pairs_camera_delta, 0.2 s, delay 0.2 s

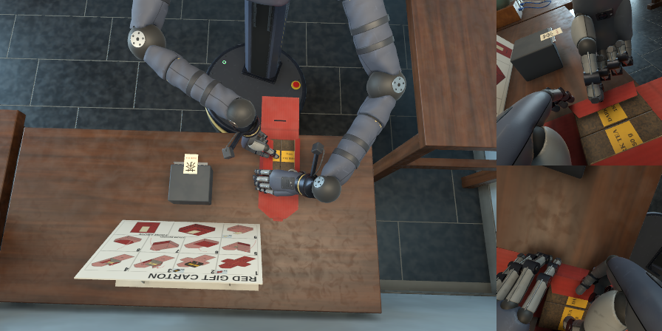R 66 -31 1047, 74 47 48, -52 -4 85, 20, tips 15 22 124, 15 71 125, 6 44 74, -10 40 66, -22 39 60. L 97 24 1076, 1 -10 99, 100 0 -1, 96, tips 15 24 116, 21 -118 117, 4 -118 118, -12 -119 114, -28 -116 94. Camera 1075, 0 -24 -97

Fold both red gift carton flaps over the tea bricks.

R: position x=+0 y=+0 z=+1 rotation rx=+0.1 ry=+0.0 rz=+0.0 grip=+3 thumb thumb_x=+0 thumb_y=+0 thumb_z=+0 index index_x=+0 index_y=+6 index_z=+0 middle middle_x=+0 middle_y=+0 middle_z=-1 little little_x=+1 little_y=+0 little_z=-1 | L: position x=+0 y=+0 z=+1 thumb thumb_x=-1 thumb_y=+0 thumb_z=+0 middle middle_x=+0 middle_y=+0 middle_z=+0 ring ring_x=+0 ring_y=+1 ring_z=+0 little little_x=+0 little_y=+0 little_z=+0
